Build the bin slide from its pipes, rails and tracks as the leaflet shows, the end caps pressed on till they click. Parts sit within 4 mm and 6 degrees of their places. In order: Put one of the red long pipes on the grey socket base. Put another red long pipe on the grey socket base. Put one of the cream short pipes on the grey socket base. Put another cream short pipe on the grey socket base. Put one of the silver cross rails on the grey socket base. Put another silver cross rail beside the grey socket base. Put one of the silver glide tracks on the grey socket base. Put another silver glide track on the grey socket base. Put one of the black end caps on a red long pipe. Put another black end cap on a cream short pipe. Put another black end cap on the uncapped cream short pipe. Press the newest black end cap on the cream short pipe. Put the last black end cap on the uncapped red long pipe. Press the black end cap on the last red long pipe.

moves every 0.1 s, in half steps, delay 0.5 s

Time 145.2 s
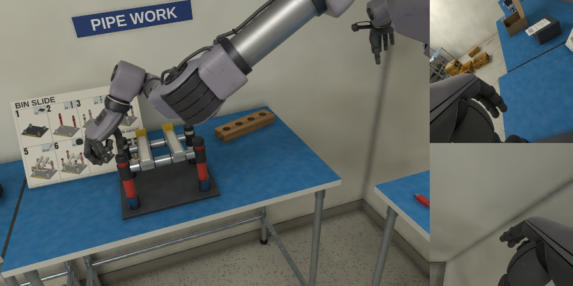C532 R643621571520598497532496595096t515488623i526605624m505606625r484606622l460602603e657594475 L417630449506600504586493551040t518479625i523424626m505424626r489460566l473462560e485566394

hold
Lt497502500i500501500m500501500
L506488499
L506460505498502499500t497503501i500499500m500500499
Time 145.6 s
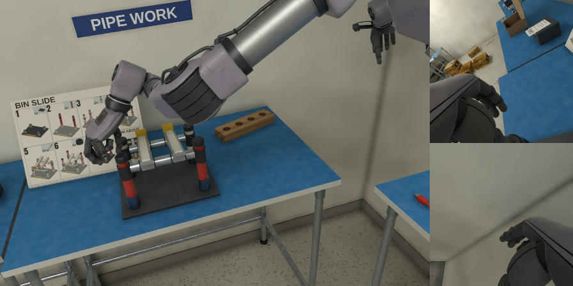C532 R642620571520598498532496595096t515488623i526605624m505606625r484606622l460602603e657593475 L417630450503600503586495552041t518480625i523424626m505423626r489460566l473462560e486567395

L506442526499512502500t499505501i500496500m500496500
L510440554499524502500t500507500i501492500m500492500
L523460571497532500500t501507500i501492500m500492500
L528480574499536502500
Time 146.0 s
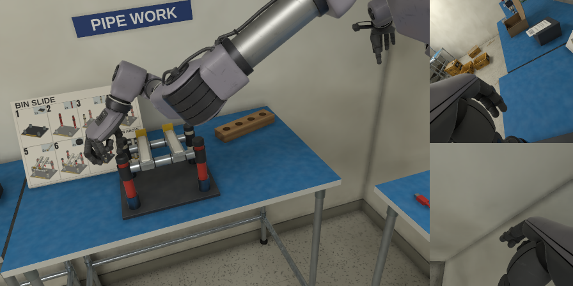C532 R642621571520598498532496595096t515488623i526605624m505606625r484606622l460602603e657593475 L417630450503600503585496552043t516481624i523424626m505424626r489460566l473462560e486566394

L538492567499536502500
L551494556499536502500m500499500
L564492544499538502500t500501500
L573492536499538502500
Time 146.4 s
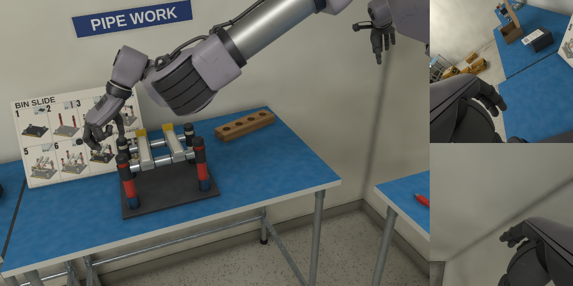C532 R642621571520598497532496595096t515488623i526605624m505606625r484606622l460602603e657593475 L419619457502600502591497541054t514488625i524419626m505419625r489460566l473462560e483563396

L577492531500536503500
L578494532500536503500
L572494527499532502500
L556496521498526499500
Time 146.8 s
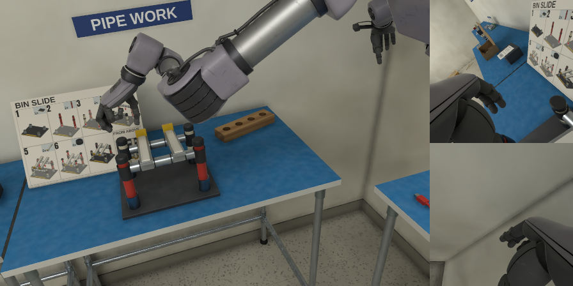C532 R642620571520598498532496595096t515488623i526605624m505606625r484606622l460602603e657593475 L428616471501600500599499515061t515491625i524415626m505415625r489460566l473462560e487569398

L535496513500516500500
L514498505500506500500
L503500502
hold
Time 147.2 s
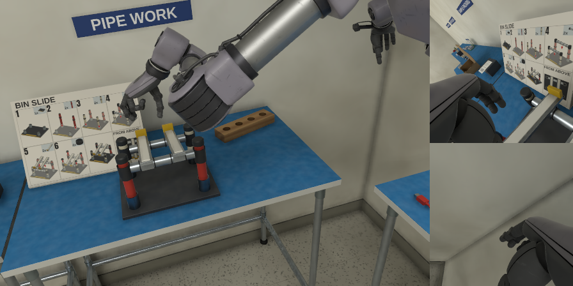C532 R642621571520598497532496595096t515488623i526605624m505606625r484606622l460602603e657593475 L445614477499600499599501488062t515492625i524415626m505415625r489460566l473462560e490572394

Lm500501500
L499510504497492500500t500496500i500504500m500504500
L500526510493480500500t500495500m500505500
L508538516488472499500i500504500
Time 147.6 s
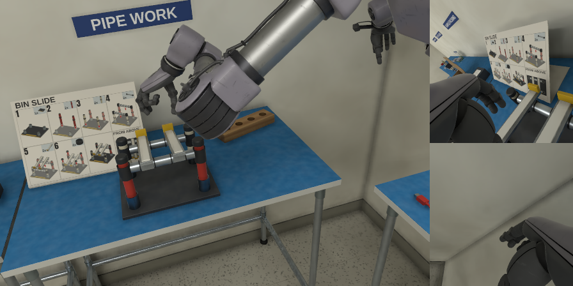C532 R642621571520598497532496595096t515488623i526605624m505606625r484606622l460602603e657593475 L451614479498600499598501479062t515492625i524415626m505415625r489460566l473462560e491573393

L509542519486468499500i500501500
L509542519486468499500t500501500
L509542519484468501500t500499500i500501500
L507544517484468501500t500492499i500504499m500504499r500500499l500500499
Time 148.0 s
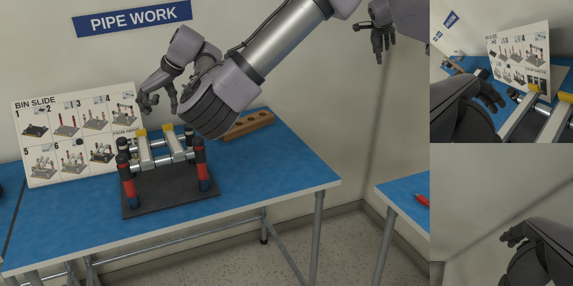C532 R642621571520598497532496595096t515488623i526605624m505606625r484606622l460602603e657593475 L451614480498600498598501481060t515491625i524416626m505416625r489460566l473462560e493576395

L507546517487468501500t500499500i500501500m500501500r500500501l500500499
L506548512489474502500l500500501
L505548504492484501500t500503500r500500501l500500501
L502536497m500499500
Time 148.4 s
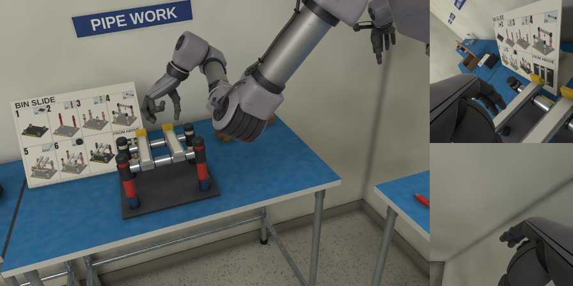C532 R642621571520598498532496595096t515488623i526605624m505606625r484606622l460602603e657593475 L452624483501599488600499506053t515488625i524419626m505420625r489460566l473462560e510591418

hold
hold
L500500500
Lt500499500i500501500
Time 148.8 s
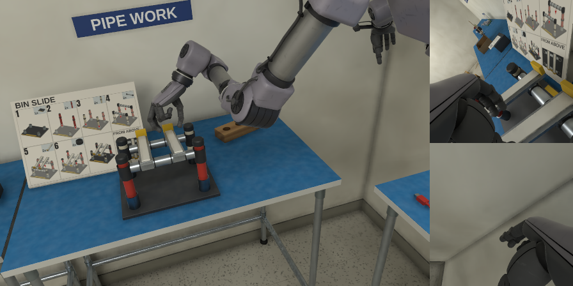C532 R642621571520598498532496595096t515488623i526605624m505606625r484606622l460602603e657593475 L454633486504598479597501526050t515486624i523420625m505421625r489460566l473462560e517592432

L500510497501500498500t500496500i500504500m500504500
L499522494502500497500t500495500i500505500m500505500
L501530491t500495500i500505500
L503532492t500496500i499506500m500505500
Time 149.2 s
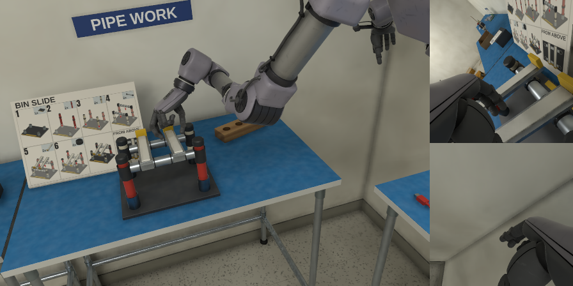C532 R642621571520598497532496595096t515488623i526605624m505606625r484606622l460602603e657593475 L454637486505597478596502527051t515486624i523420626m505420625r489460567l473462560e517593432

L504524495t500496500i499506500m500505500
Li499506500
Lt500496500i499506500m500505500
Lt500501500i500501500m500505500
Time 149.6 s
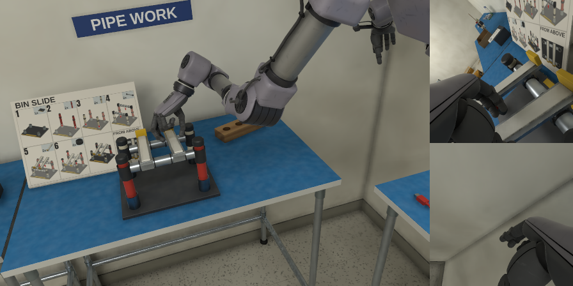C532 R642621571520598497532496595096t515488623i526605624m505606625r484606622l460602603e657593475 L454641484506598479596500527042t515482624i523425626m505425625r489460567l473462560e518593431

Lt500499500i500503499m500501500
Lt501488498i499508498m500504498r500500498l500500498
Lt502476494i499513497m500509496r500500497
Lt503471491i499516496m500512495r500500497l500500497
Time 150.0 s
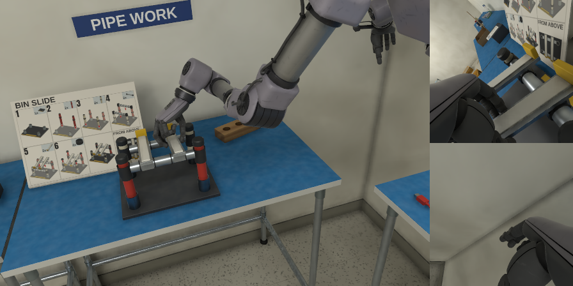C532 R642621571520598498532496595096t515488623i526605624m505606625r484606622l460602603e657593475 L455644484506598479596500527033t515479624i522431626m505430625r489460567l473462560e518593430

Lr500500497
L498498499503500500500t503472491i499517495m500513495r500500497l500500498
L497498498504500501500r500500497l500500498
L495502496r500500497l500500498
L498506496
L500506497r500499497l500499498
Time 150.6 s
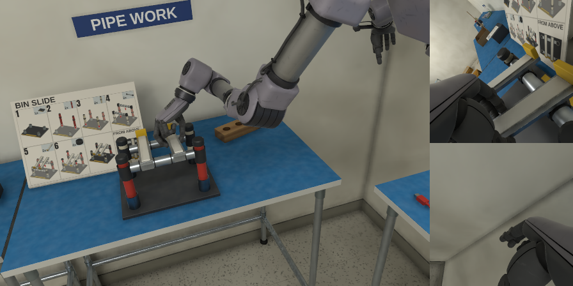C532 R642621571520598497532496595096t515488623i526605624m505606625r484606622l460602603e657593475 L455644484506598479596500527030t515477624i522432626m505431625r489460564l473462557e518594430

hold
hold
L500502500t502481495i499511497m500509497l500500499
L500500500t500496499i500503499m500502499r500500501l500501500
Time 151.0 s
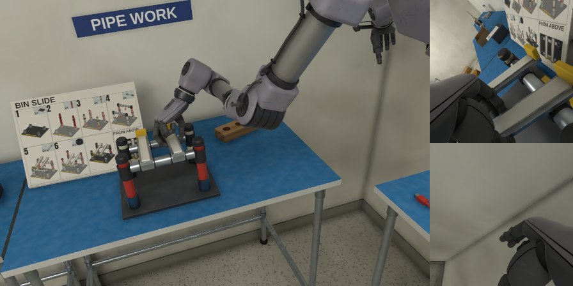C532 R642621571520598497532496595096t515488623i526605624m505606625r484606622l460602603e657593475 L454644483506598481596500527030t515477624i522432626m505431625r489460560l473462555e518594429

Lt500501500i500499500m500499500l500500501
L500496500l500500501
L499478504i500499500m500499500
L499456509502500501500t500499500i500499500m500499500
L497432508508500503500t500502500i500497500m500496500
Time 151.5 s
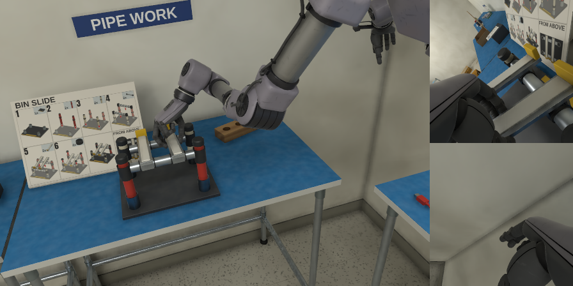C532 R642621571520598498532496595096t515488623i526605624m505606625r484606622l460602603e657593475 L454644483506598481596500527031t515478624i522432626m505431625r488459557l473462553e518594429

L499418502512500504500t500506500i501492500m500493500r500501503l500500502
L501414496516500505500t500509500i501490500m500490500r500501505l500501504
L502416494521500505500t500510500i501489500m500489501r500501506l500501504
L502434494519500504500t500508500i501492500m500491501l500500503
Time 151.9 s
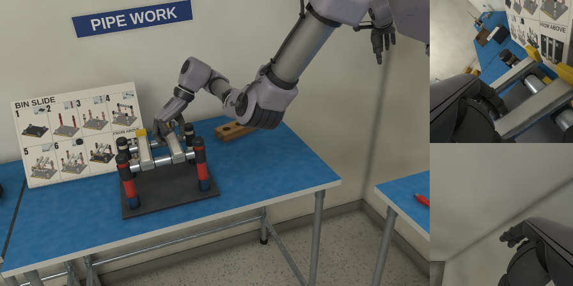C532 R642621571520598497532496595096t515488623i526605624m505606625r484606622l460602603e657593475 L454639484505598482596500527034t515479624i523430626m505430625r488459558l473462554e517593429

L501450496513500502500m500495500r500500503l500500502
L501476498
hold
L500500500500500500500
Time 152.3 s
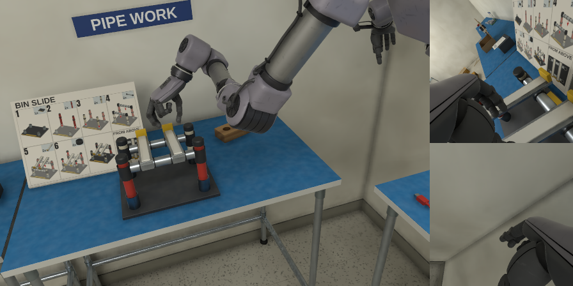C532 R642621571520598497532496595096t515488623i526605624m505606625r484606622l460602603e657593475 L454622484501600494596501527052t515487624i523420626m505420625r489460563l473463557e510591421

hold
hold
hold
hold
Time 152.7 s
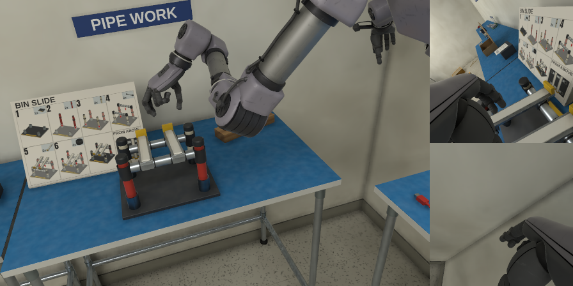C532 R642621571520598497532496595096t515488623i526605624m505606625r484606622l460602603e657593475 L454615484500600500596500527061t514491624i524415626m505415625r489460566l473463559e507589417

hold
hold
hold
hold
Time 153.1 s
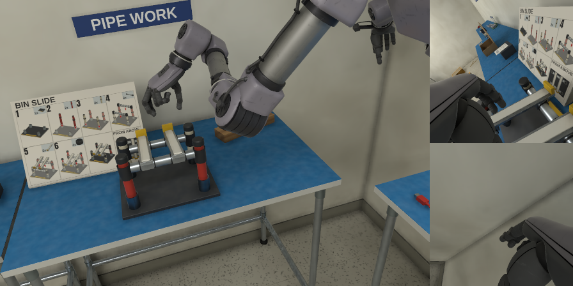C532 R642621571520598498532496595096t515488623i526605624m505606625r484606622l460602603e657593475 L454615484500600500596500527061t514492624i524415626m505415625r489460566l473463559e507589417

hold
hold
hold
hold
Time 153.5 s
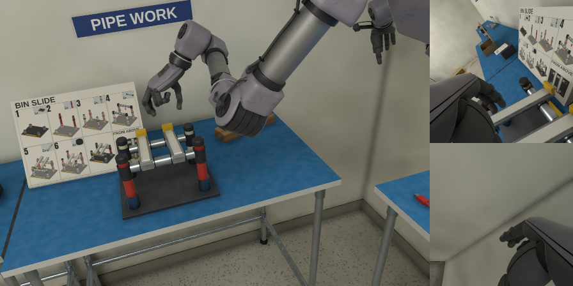C532 R642621571520598497532496595096t515488623i526605624m505606625r484606622l460602603e657593475 L454615484500600500596500527061t514492624i524415626m505415625r489460566l473463559e507589417

done
